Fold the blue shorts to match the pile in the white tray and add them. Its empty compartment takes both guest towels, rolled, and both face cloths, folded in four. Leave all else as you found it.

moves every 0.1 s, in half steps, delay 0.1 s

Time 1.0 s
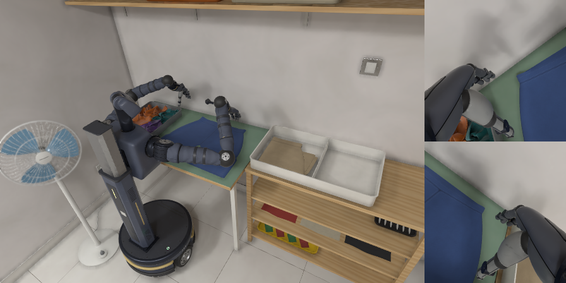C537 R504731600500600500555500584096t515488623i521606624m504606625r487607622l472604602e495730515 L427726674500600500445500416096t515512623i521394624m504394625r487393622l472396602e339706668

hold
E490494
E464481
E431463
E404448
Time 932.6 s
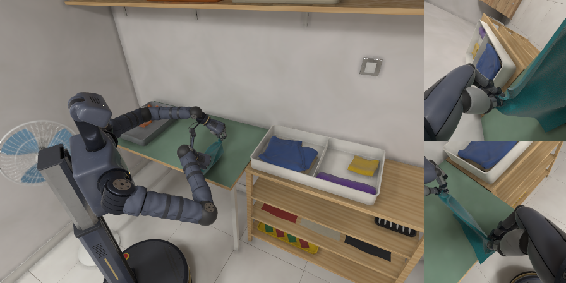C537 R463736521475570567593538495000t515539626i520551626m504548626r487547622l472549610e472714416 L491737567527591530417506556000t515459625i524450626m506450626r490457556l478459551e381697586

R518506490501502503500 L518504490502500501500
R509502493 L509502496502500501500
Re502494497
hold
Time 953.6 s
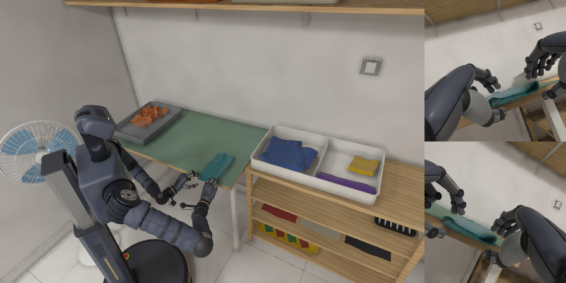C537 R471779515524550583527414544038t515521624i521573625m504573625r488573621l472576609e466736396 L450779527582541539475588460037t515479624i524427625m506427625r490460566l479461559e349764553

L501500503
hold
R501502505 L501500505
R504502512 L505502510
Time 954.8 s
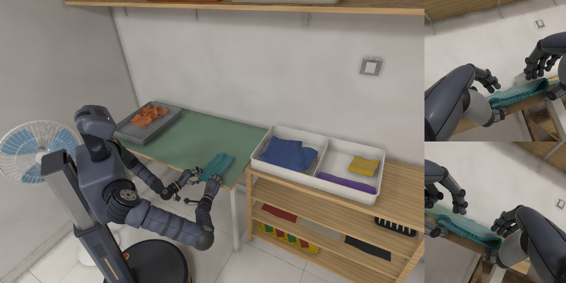C537 R475780523524550583527414544038t515521624i521573625m504573625r488573621l472576609e467737405 L456779536582541540475588460037t515479624i524427625m506427625r490460566l479461559e350762557

hold
L502500501
hold
hold
R498496499t500505500i500497500m500496500r500496500l500495500 L499498497501498498500t500496500i500503500m500504500
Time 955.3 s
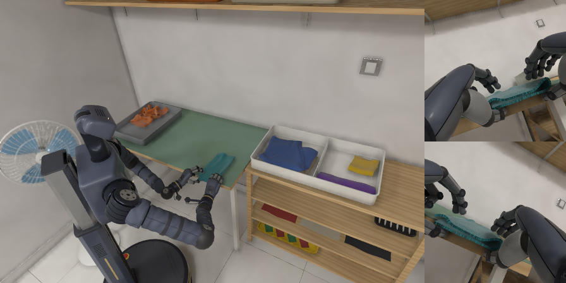C537 R476780524524550583527414544038t515521624i521573625m504573625r488573621l472576609e467737405 L456779536582541540475588460037t515479624i524427625m506427625r490460566l479461559e350761557

R498494499i500496500m500495500 L498494496t500495500i500504500
R499494497t500505500m500495500r500496500l500495500 L498494496t500495500i500504500m500504500
R499494497t500504500i500496500m500495500r500496500l500495500 L498494499t500496500i500504500m500504500
R498492499t500504500i500496500m500495500r500496500l500495500 L498494499t500496500i500504500m500504500
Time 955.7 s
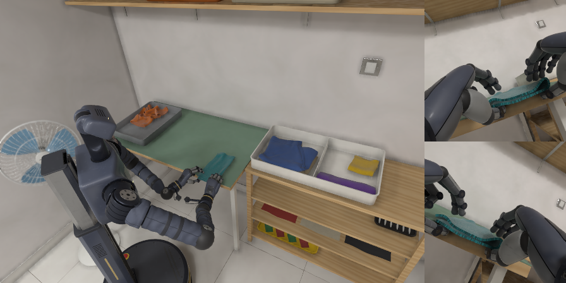C537 R476778523524550583527414544027t515526624i521568625m504567625r488568621l472569609e467736404 L456778536582540540476589460027t515474624i524432625m506432625r490460566l479461559e350762557

R500492500t500504500i500496500m500495500r500496500l500495500 L498494499i500504500m500504500
R500492500t500504500i500496500m500495500r500496500l500495500 L500494500t500496500i500504500m500504500
R500494500t500504500i500496500m500495500r500496500l500495500 L502494501t500496500i500504500m500504500
R500496500t500504500i500496500m500495500r500496500l500495500 L502494501i500504500m500504500
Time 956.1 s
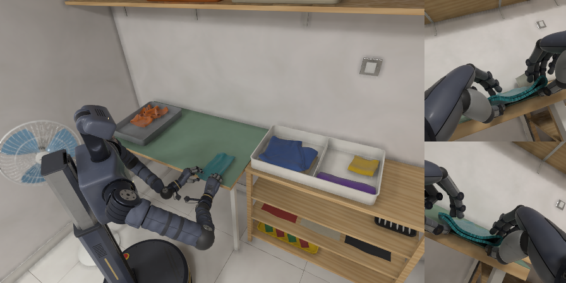C537 R475777524524550583527414544018t515530624i521564625m504562625r488564621l472564609e467736404 L456777536582540540476589460019t515470624i524436625m506436625r490460566l479461559e350762557

Rt500504500i500496500m500495500r500496500l500495500 L501496503t500496500i500504500m500505500
Rt500504500i500496500m500495500r500496500l500495500 L502500504t500496500i500504500m500505500
R502502501t500505500i500496500m500494500r500496500l501495500 L504502505t500496500i500505500m500505500
Rt500505500i500496500m500494500r500496500l501494500 Lt500496500i500505500m500505500
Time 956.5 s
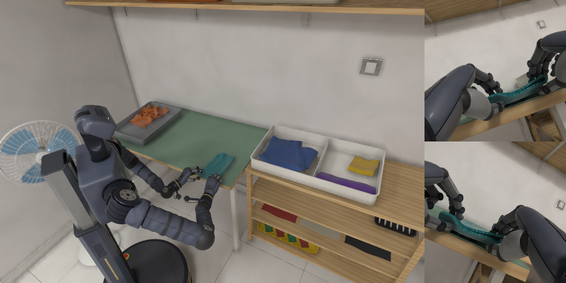C537 R476777524524550583527414544009t516534625i521559625m504557626r488559621l472557609e467735404 L456777536582540540476589460009t515465624i524441625m506442625r490460566l479461559e350761557

Rt499506499i500496500m500494499r500496500l500495500 Lt500496500i500505500m500505500
Rt499507499i500495500m500493499r500496500l500495500 Lt500495500i500505500m500505500
Rt499508499i500495500m500493499r500495500l500496500 Lt500494500i499506500m500506500
Rt499503499i500494500m501496499r500495500 Li499507499m500507499
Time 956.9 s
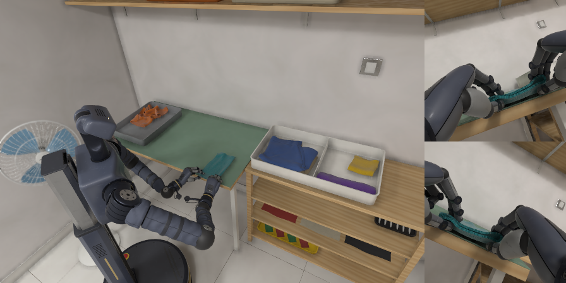C537 R476777524524550583527414544004t516535626i521555626m503552627r488554621l472551609e467736404 L457777536582540540476589460004t515465625i525445626m506446626r490460566l479461559e351761557

Ri500493498m501498498r500495500 L500502500t500497499i499508498m500507499
Rt500507498i500493498m501496498r500496500 Lt500486496i498507498m499506497
Rt500515497i499495498m500494498r500497500 Lt501479494i497509497m499509495r500500497l500500497
Rt501520494i499493497m501492497 Lt502474491i496510496m499511493l501500497
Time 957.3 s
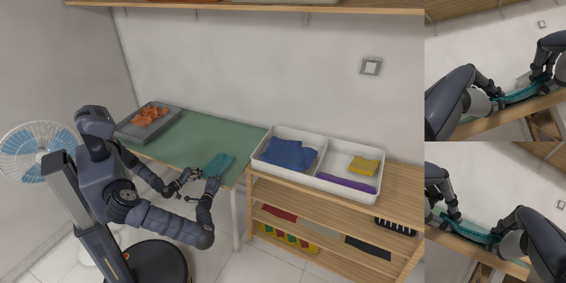C537 R476777524524550583527414544004t516533626i522553626m504552627r488548622l473549609e467736404 L457777537582540540476589460002t515466626i524448626m506448627r490460566l479461559e351761557

Rt501524492i498490496m501491496 Li497511496r500500497
Lt501478492i498510496m498510494r500500497l501499498
Lt501483495i498508497m497507496l501499498
Rt501523492 Lt500484496i498507498m497507497r500500497l500500498
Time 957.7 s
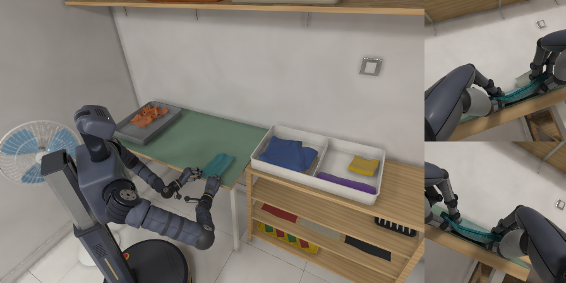C537 R476777524524550583527414544003t515536626i520554626m504552627r488547622l473549609e467736404 L457777536582540540476589460001t515465626i525449626m508448627r490460562l479460556e351761557

Ri500488496 Lr500500497l500500498
R502496504t502524491 L499494502499500502500t501483495l500500498
R505486508496498502500i499488495 L501484503495500504500t501484495m499508496r500499498l500499498
R509474512491498507500m501490495 L503474507491500507500
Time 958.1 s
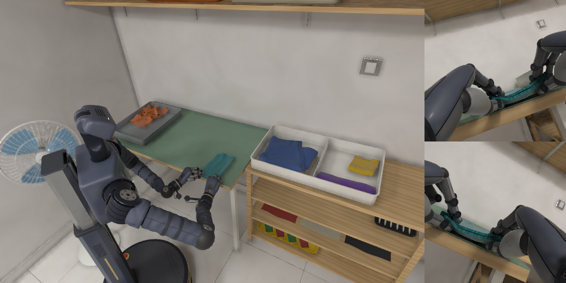C537 R476776524523551583528415545002t516535626i522553626m504552627r488547622l473549609e468735404 L457776537581542540475588459002t515464626i525448626m507447627r490460558l479460553e350761558

R512464514488498509500e519468500 L505464510489500510500l500499499e502488520
R513456517487498511500e524460503 L508456514486500512500r499499499e504486524
R513454517484498511500e525452506 L509454517483498513500e505486519
R512454519481498512500 L510456518483498513500r500499499e507486516
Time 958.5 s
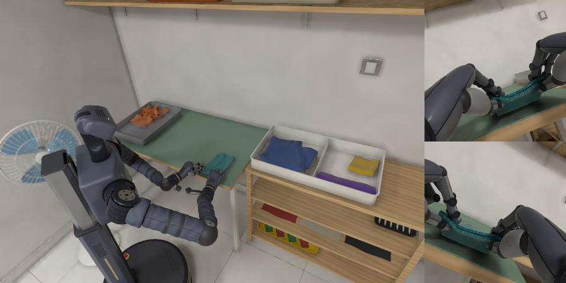C537 R478769527518559578533421552002t515536626i521553626m504551627r488547622l473549609e471729404 L458769539578551536469581451002t515465626i525448626m507448627r490459557l478459552e351759561

R512454519480498514500 L512454519481498512500r500499499e512486514
R512456519480498514500 L514456520480498514500t501482495i497508497m499508496e517488515
R513458522480498514500 L513458522482498515500t501484495i498507497e520486517
R514460523480498514500 L513458524482498515500
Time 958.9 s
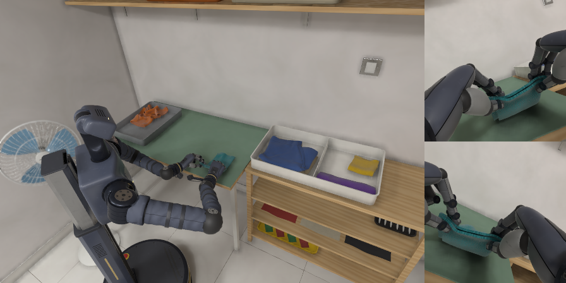C537 R481760531511571569539433563002t515536626i520553626m504551627r488547622l473549609e477716408 L461760543572564529462570440001t514465626i524448626m507448627r490458557l478459552e353756564

R514460523482500515500 L515458525480498514500
R515460525481500516500 L515460525480498514500
R517460526479498515500 L515462525482498515500i497507498
R518462527479498515500 L518462527481498516500
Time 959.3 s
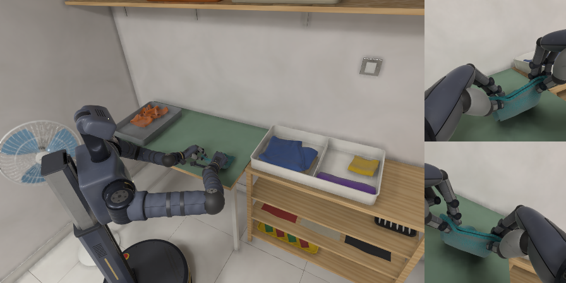C537 R484751537500582557546449573002t515536626i520553626m504551627r488547622l473549609e480692419 L464750548563576519455555429001t514465626i525448626m507448627r490458557l478459552e360752568

R518464527479498515500 L518462527481498516500
R518464527479500515500 L517464529482498515500e536472517
R519464530479500515500 L519466530482498515500
R519466530480500514500 L518466532481498516500
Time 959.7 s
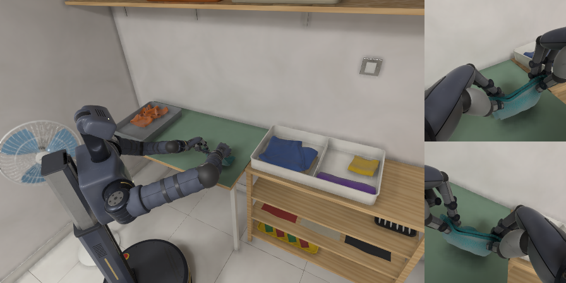C537 R488743543489589544550467580002t515535626i520553626m504551627r488547622l473549609e475670433 L468743554553584508451538422001t514465626i524449626m507449627r490458557l478459552e368746572

R521468531482500515500 L520468533481500516500
R520472528483500513500 L518472527483500513500t502483495
R514476523488500509500e459470557 L514480520488498509500
R509486512492500505500e481490528 L507488511492500505500
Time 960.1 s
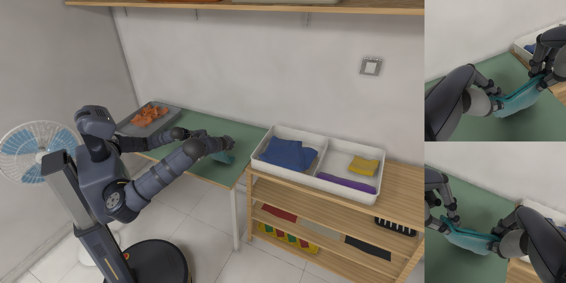C537 R491738548481592534552480583002t515535626i520553626m504551627r488547622l473549609e466659446 L471738559545589498448524418001t514465626i524449626m507449627r490458557l478459552e374742573

R503496502496500502500e494498510 L502494504498500503500
hold
hold
R500500500
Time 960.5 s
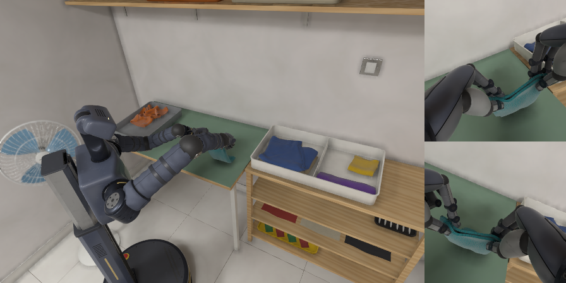C537 R492737549479593532552483584002t515535626i520553626m504551627r488547622l473549609e463657450 L472737560543590496448522417001t514465626i524449626m507449627r490458557l478459552e376741573

hold
L500500500
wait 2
R501494498e500494500 L500494500e499492502
R501482498e500482500 L500482500e499480502
R500470500e500470500 L500470500e499470502
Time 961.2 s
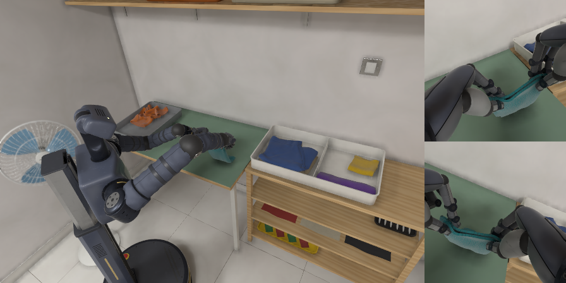C537 R492735549479593532552483584002t515535626i520553626m504551627r488547622l473549609e463656450 L472735560543590497448522417001t514465626i524449626m507449627r490458557l478459552e376739573

R498460499e500462500 L498462499e499462502
R498452499e497454501 L497452501e502456501
R500446500e496450500 L499446502e504454500
R500450500e497452501 L500448500e504454500
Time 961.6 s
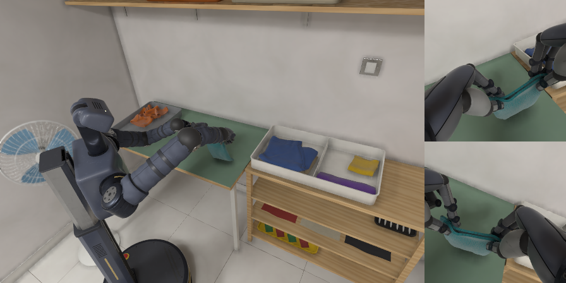C537 R492727549479593532552483584002t515535626i520553626m504551627r488547622l473549609e463649450 L472727561543590497448522417001t514465626i524449626m507449627r490458557l478459552e376732573

R501454498e500456500 L501456498e502456501
R501458498e500458500 L498458499e500458500
R501460498e500460500 L500460500e497460501
R500460500e500460500 L500460500e498460499
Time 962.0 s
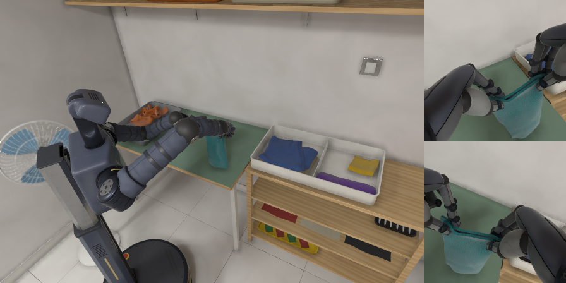C537 R492716549479593532552483584002t515535626i520553626m504551627r488547622l473549609e462637450 L472716560543590496448522417001t514465626i524449626m507449627r490458557l478459552e376721574

R500458500e500460500 L500458500e500458500
R500456500e500458500 L498458499e500458500
R501458498e500458500 L498458499e499458502
R500458500e500460500 L500460500e497460501
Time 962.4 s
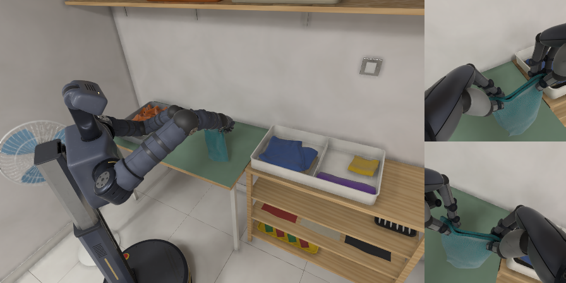C537 R492708549479593532552483584002t515535626i520553626m504551627r488547622l473549609e462630450 L472708560543590497448522417001t514465626i524449626m507449627r490458557l478459552e376714574

R500460500e500460500 L500460500e498460499
R500458500e500458500 L500458500e500458500
R501460498e500458500 L500458500e499458502
R501458498e500458500 L498460499e497458501
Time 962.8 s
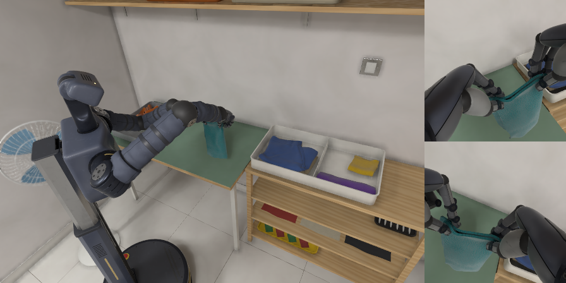C537 R492698549479593532552483584002t515535626i520553626m504551627r488547622l473549609e462619450 L472698560543590497448522417001t514465626i524449626m507449627r490458557l478459552e376702574

R498460499e502460501 L498462499e496460500
R500466500e504464500 L499468502e494462499
R500478500e504476500 L499478502e496472500
L500490500
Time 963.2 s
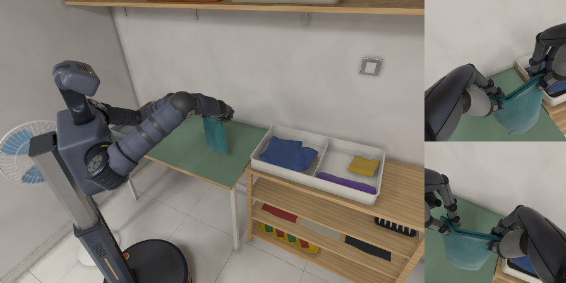C537 R492691549480593532552483584002t515535626i520553626m504551627r488547622l473549609e463612450 L472691561543590497448522417001t514465626i524449626m507449627r490458557l478459552e376696573

hold
hold
hold
hold
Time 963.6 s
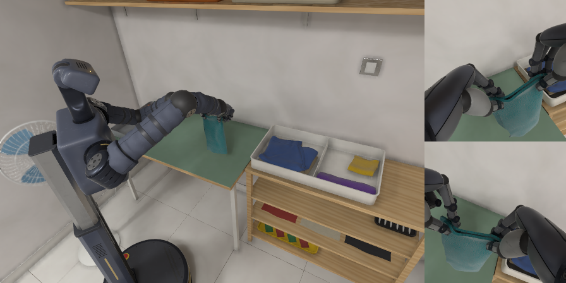C537 R492691549479593532552483584002t515535626i520553626m504551627r488547622l473549609e463611450 L472691561543590497448522417001t514465626i524449626m507449627r490458557l478459552e375694573

hold
hold
hold
hold
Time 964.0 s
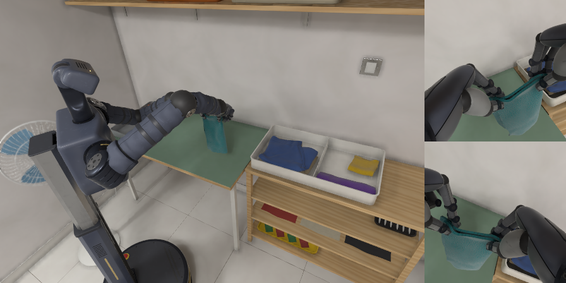C537 R492691549479593532552483584002t515535626i520553626m504551627r488547622l473549609e463611450 L472691560543590497448522417001t514465626i524449626m507449627r490458557l478459552e375694573

hold
hold
hold
hold
